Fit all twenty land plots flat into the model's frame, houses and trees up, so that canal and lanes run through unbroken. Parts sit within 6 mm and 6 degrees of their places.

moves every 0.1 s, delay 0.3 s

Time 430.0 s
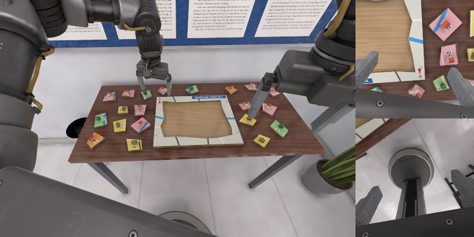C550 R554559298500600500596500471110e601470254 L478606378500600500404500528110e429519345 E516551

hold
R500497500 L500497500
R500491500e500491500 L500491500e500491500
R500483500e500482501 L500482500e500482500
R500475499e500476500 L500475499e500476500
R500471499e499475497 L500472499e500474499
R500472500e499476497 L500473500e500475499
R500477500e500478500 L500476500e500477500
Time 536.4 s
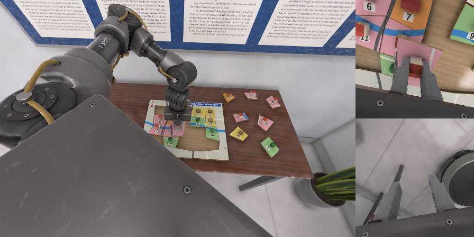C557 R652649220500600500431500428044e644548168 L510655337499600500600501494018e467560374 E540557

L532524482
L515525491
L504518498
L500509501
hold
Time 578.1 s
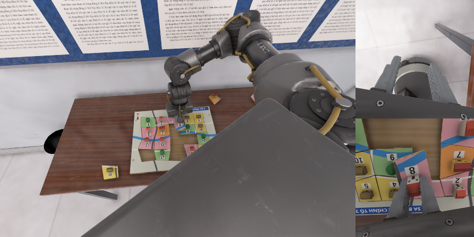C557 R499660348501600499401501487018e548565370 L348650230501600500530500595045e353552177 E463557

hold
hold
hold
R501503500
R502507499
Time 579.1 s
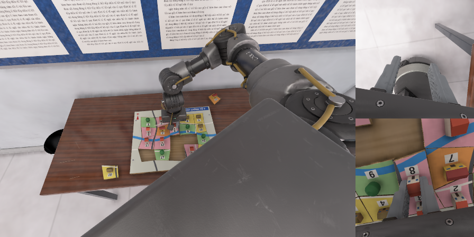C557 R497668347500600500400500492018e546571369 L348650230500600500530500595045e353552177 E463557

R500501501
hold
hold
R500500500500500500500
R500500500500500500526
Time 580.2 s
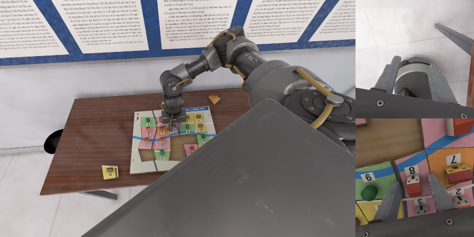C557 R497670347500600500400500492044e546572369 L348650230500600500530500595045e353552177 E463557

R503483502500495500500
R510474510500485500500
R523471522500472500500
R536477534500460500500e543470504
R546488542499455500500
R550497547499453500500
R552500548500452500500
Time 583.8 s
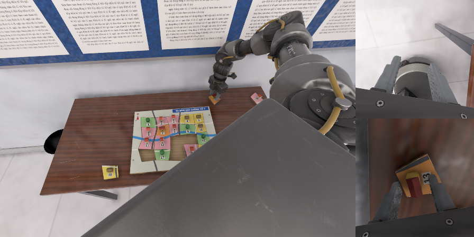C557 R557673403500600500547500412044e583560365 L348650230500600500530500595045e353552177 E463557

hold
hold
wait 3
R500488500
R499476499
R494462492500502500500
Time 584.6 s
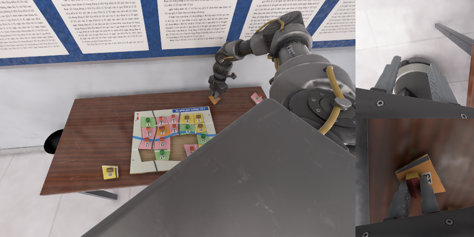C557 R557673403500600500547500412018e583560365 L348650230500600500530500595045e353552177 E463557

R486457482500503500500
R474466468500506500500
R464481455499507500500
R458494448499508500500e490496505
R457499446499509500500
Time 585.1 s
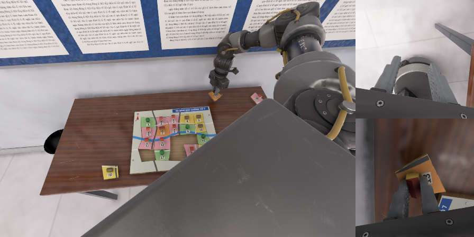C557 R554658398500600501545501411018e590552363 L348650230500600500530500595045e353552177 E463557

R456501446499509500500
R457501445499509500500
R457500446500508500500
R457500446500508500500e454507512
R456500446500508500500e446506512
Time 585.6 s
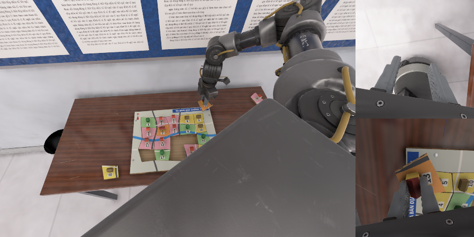C557 R533656373500600500531500405018e581552366 L348650230500600500530500595045e353552177 E463557

R457500446499509500500e440507509
R457502447499509500500e435510505
R459505449500509500500
R467515459500507500500
R478524471
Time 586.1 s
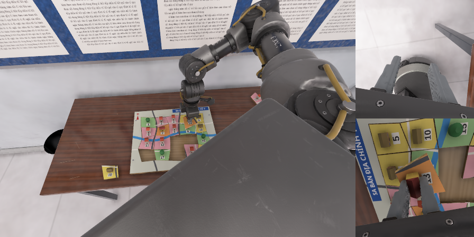C557 R511656346500600500517500401018e553556371 L348650230500600500530500595045e353552177 E463557

R489524486499502501500
R497518495500501501500
R501510500
hold
hold
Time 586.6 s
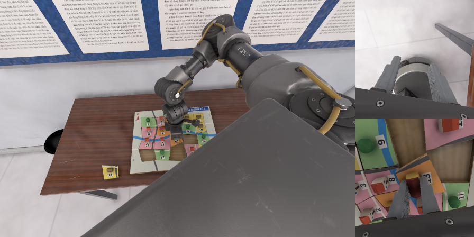C557 R499664331500600500509500400018e536566369 L348650230501600500530500595045e353552177 E463557

hold
R501504500
R502509500
R502511500
R500510500
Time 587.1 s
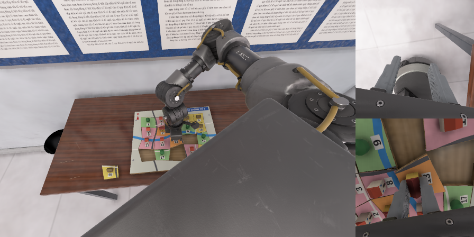C557 R499666331500600500509500400018e537567369 L348650230501600500530500595045e353552177 E463557

R499508500
R498505500
R499503500
hold
R500501500
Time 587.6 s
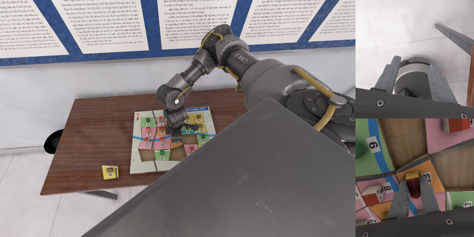C557 R499671331500600500509500400018e537571368 L348650230500600500530500595045e353552177 E463557

hold
hold
R500501500500501500527
hold
hold
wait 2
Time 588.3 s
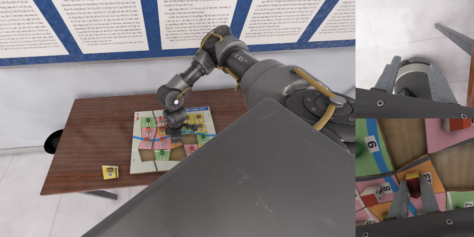C557 R499671331500600500508500400030e536571368 L348650230500600500530500595045e353552177 E463557

hold
R501494500500501500500
R502483501500503500500
R511473507500511500500
R526469514500521500500e532472509
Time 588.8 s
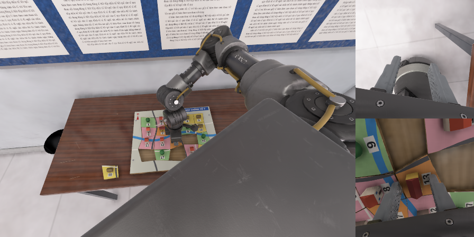C557 R499670331500600500507500400045e537571368 L348650230500600500530500595045e353552177 E463557

R541474523500530500500e553475507
R553485529500535500500e570482502
R560496532499536500500e581489494
R561500533499536500500
R560500534500536500500
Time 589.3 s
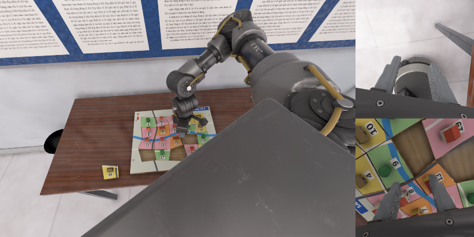C557 R513658339500600501470501405045e556560371 L348650230501600500530500595045e353552177 E463557

R560500533500536499500
R561500534500537499500
R560500533501536500500
R561500534501536500500
R561500534501536500500
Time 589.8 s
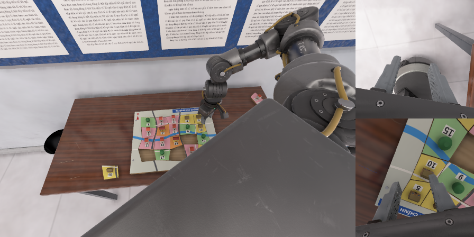C557 R546659357500600499416500446045e594556360 L348650230501600500530500595045e353552177 E463557

R561499534500537500500
R560500533500536499500
R560500534500536499500
R561500534501537499500
R561499534501537500500
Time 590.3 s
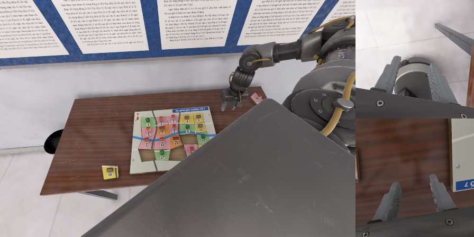C557 R574658372500600500400500500045e616554345 L348650230500600500530500595045e353552177 E463557

R560499533501536500500
R560500533500536500500
R559500534500536499500
R556500533500534499500
R549500528501530499500e483504517
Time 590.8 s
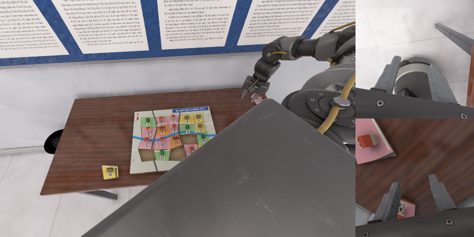C557 R604658388500600500420500559045e620553341 L348650230500600500530500595045e353552177 E463557

R538500521501523499500
R524499515501514499500
R513500507500507499500
R504500503500503500500
hold
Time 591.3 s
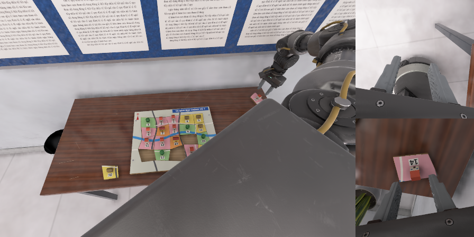C557 R626659400500600500455500589045e612556348 L348650230500600500530500595045e353552177 E463557

hold
R497510498
R494520497
R493529497500499499500
R495530498
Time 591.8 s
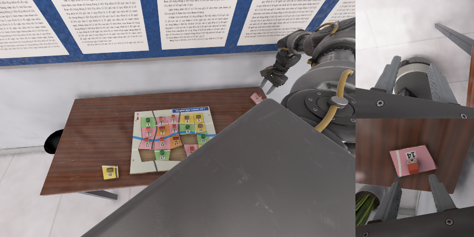C557 R627660401500600500457500590045e611557349 L348650230500600500530500595045e353552177 E463557

R498524498
R499515499
R500507500
hold
hold
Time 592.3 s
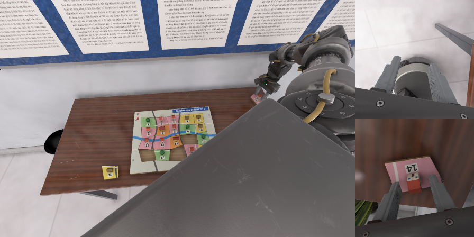C557 R625672400501600500456500590045e607564351 L348650230500600500530500595045e353552177 E463557

R500499500500500500468
hold
R500500500
hold
hold
hold
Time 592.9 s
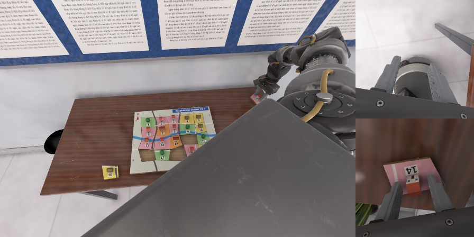C557 R625673400501600500456500590019e607565351 L348650230500600500530500595045e353552177 E463557

hold
hold
R500489500
R499477499
R493463495500497500500
R483457489500493500500
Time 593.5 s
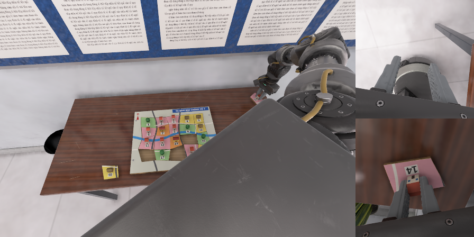C557 R625671400501600500456501590018e607564351 L348650230500600500530500595045e353552177 E463557

R467466479500488501500
R454481470499485501500
R446493466499483500500
R443498466499482500500
R442501465499482501500
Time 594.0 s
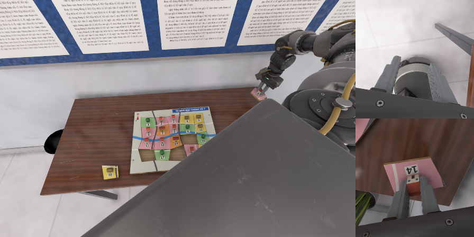C557 R614656393501600501444500583018e620553341 L348650230500600500530500595045e353552177 E463557

R444501464499482501500
R444500464500482501500
R442500464500482500500
R443501465499483500500
R443501465499483500500e475502525
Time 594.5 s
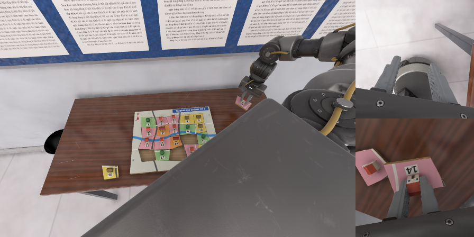C557 R583655374501600501420500560018e621552340 L348650230500600500530500595045e353552177 E463557

R444501465499482500500e469501529
R444500465499482501500
R445500465499483500500
R444500464499483500500
R443500465500482500500
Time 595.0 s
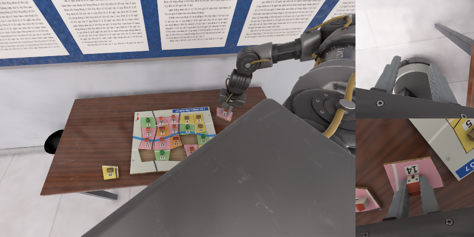C557 R555655357501600500406500533018e608553352 L348650230500600500530500595045e353552177 E463557

R443500465500482500500e430508532
R444502465499482500500e422509526
R447506466499483500500e421512519
R457516473500487501500e436519509
R471524482500491501500
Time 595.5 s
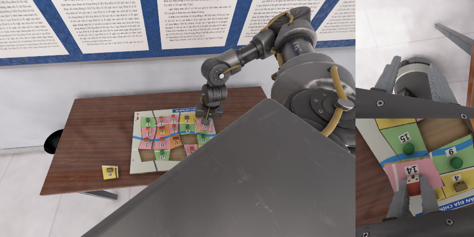C557 R527656340501600500400501503018e576558368 L348650230500600500530500595045e353552177 E463557

R486524491
R496518496
R501509500
hold
R500500500
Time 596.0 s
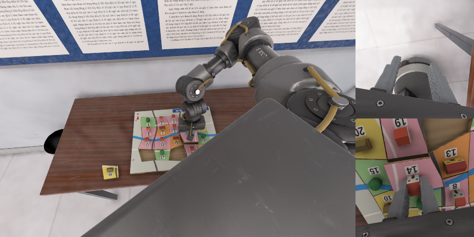C557 R516665333501600500400501492018e556567370 L348650230500600500530500595045e353552177 E463557

hold
hold
R500503500
R500507500
R500510500
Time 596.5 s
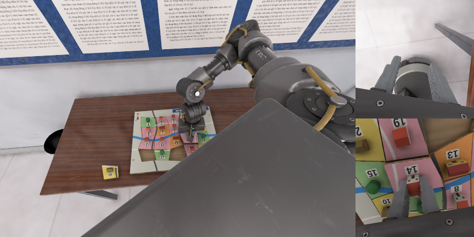C557 R516666334500600500400500492018e557568370 L348650230500600500530500595045e353552177 E463557

R500510500
R499508500
R500505500
R500502500
hold
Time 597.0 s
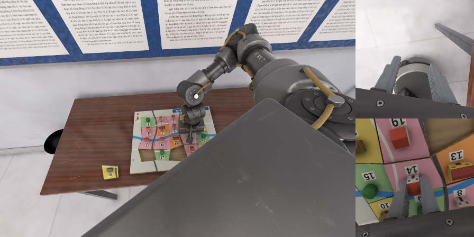C557 R516670333500600500400500492018e556571369 L348650230500600500530500595045e353552177 E463557

hold
R500501500500500500526
hold
hold
hold
hold
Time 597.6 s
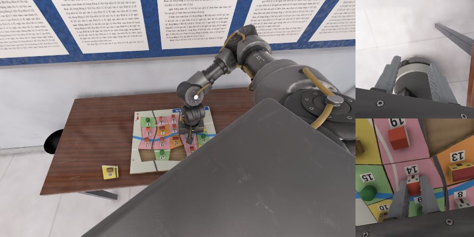C557 R516670334500600500400500492024e556571369 L348650230500600500530500595045e353552177 E463557

hold
R500494499
R498484499
R488475495
R473471489
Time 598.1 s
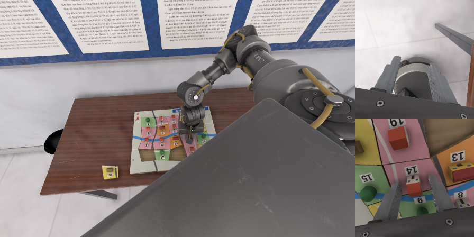C557 R516670333500600500400500492044e556571369 L348650230500600500530500595045e353552177 E463557

R458476483e443485501
R447487479e432492495
R441496477e428498488
R440500476500499500500e431502482
R441500475
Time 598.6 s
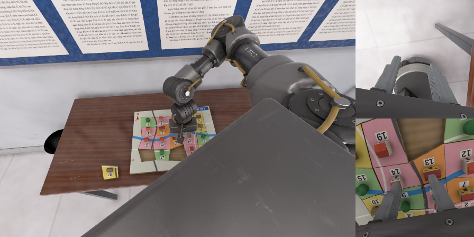C557 R501659328500600500400500492044e537564369 L348650230500600500530500595045e353552177 E463557

R441500475
R441500475e441491472
R440500476e442488468
R440499477500499500500e448492466
R439500475e454500464
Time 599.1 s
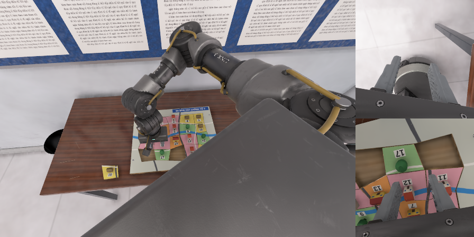C557 R471659316500600500400500491044e504564359 L348650230500600500530500595045e353552177 E463557

R440499475e458501462
R440500475e459501458
R445500477
R452500480
R464500485
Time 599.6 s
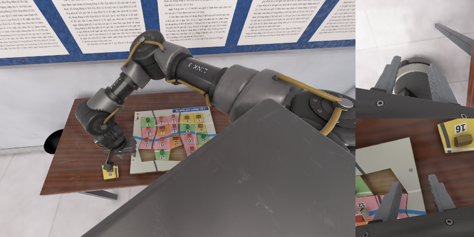C557 R441659304501600500400501490044e480563340 L348650230500600500530500595045e353552177 E463557

R475500491
R487500496
hold
hold
hold
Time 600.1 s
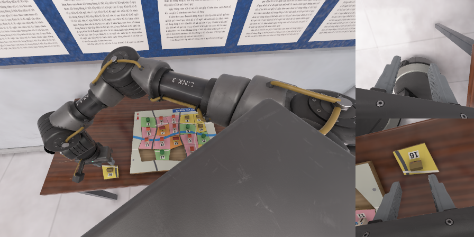C557 R424659297501600500400501490044e470563326 L348650230500600500530500595045e353552177 E463557

hold
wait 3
R501510497
R502521494
R502529493
R501530496
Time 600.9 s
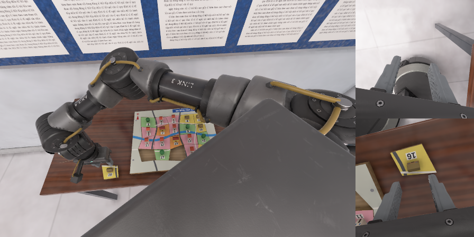C557 R424661297500600500400500490044e470564325 L348650230500600500530500595045e353552177 E463557

R500525498500500501500
R500516499
R500507500
hold
hold
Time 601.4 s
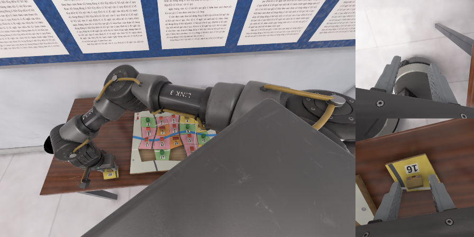C557 R424673295500600500400500490044e470573321 L348650230500600500530500595045e353552177 E463557

R501500500500500500472
hold
hold
hold
hold
hold
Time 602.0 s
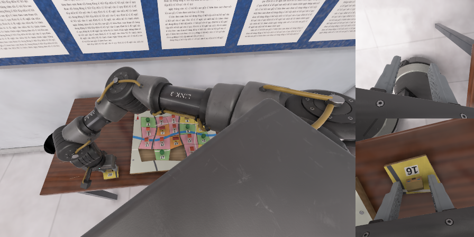C557 R424673295500600500400500490024e470573321 L348650230501600500530500595045e353552177 E463557

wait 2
R500490500
R501478500
R506464503
R515458507
R530466515
R544480522
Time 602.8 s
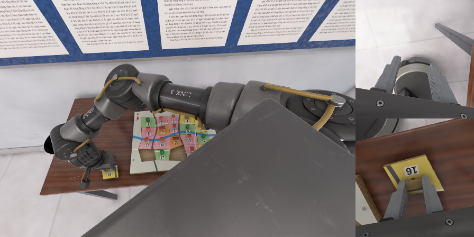C557 R425666295500600500401500490023e471568325 L348650230501600500530500595045e353552177 E463557

R554492526
R556498527500501499500e536489541
R557502527e536489537
R554506525500501499500e537495533
R543517519e533510525
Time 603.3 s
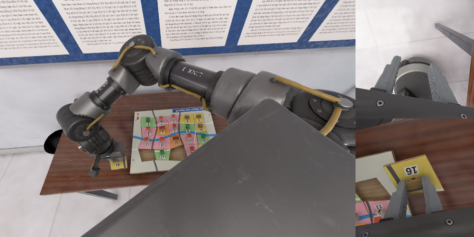C557 R446656305499600500400499490023e484561344 L348650230501600500530500595045e353552177 E463557

R529525513e526523515
R515524507
R505517503
R500508500
R500503499
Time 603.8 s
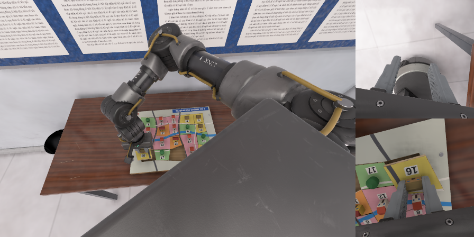C557 R464664313500600500400500491023e498567354 L348650230500600500530500595045e353552177 E463557

hold
hold
hold
R500504500499501500500
R501508501
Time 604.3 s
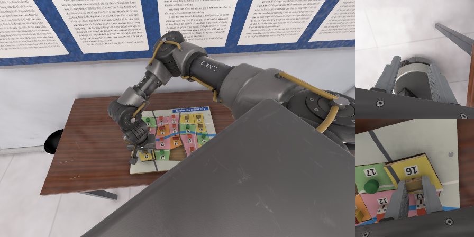C557 R465666313500600500400500491023e499568354 L348650230500600500530500595045e353552177 E463557

R501511501
R501510501
R500508500
R499505499
hold
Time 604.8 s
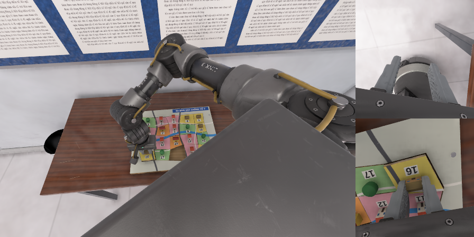C557 R465670314500600499400500492023e500571354 L348650230500600500530500595045e353552177 E463557

R500501500
hold
hold
R501501500500501500521
hold
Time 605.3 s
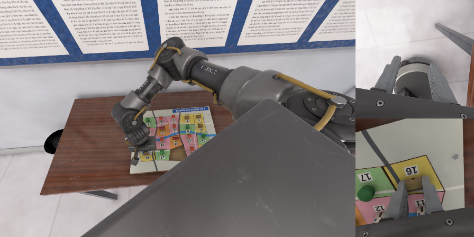C557 R464671314500600500400500492023e500572354 L348650230500600500530500595045e353552177 E463557

hold
R500500500
hold
hold
R501494500
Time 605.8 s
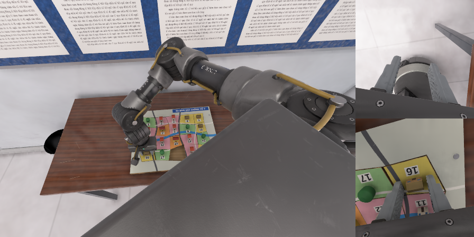C557 R465672314500600500400500493044e500572354 L348650230500600500530500595045e353552177 E463557

R503483501
R512473505500502500500
R528468510500505500500
R545474516500507500500e536478525
R558485521500508500500
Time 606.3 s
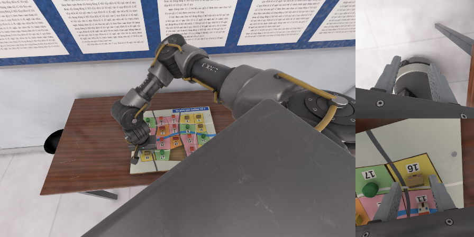C557 R468664315500600500400500495044e501568356 L348650230501600500530500595045e353552177 E463557

R565496524500508499500
R568500525500508499500
R567501524500508500500
R567501523500508500500e580497513
R566501523500508500500e583494506
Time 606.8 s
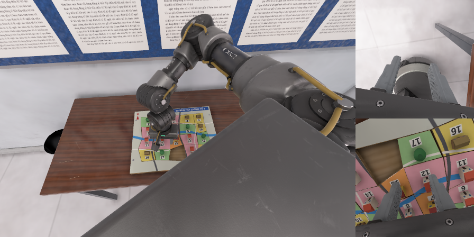C557 R494658324500600500400500507044e526562368 L348650230501600500530500595045e353552177 E463557

R565500523500508499500
R566500523500508499500
R566500524500508500500
R566501523500508500500
R566501523500508500500
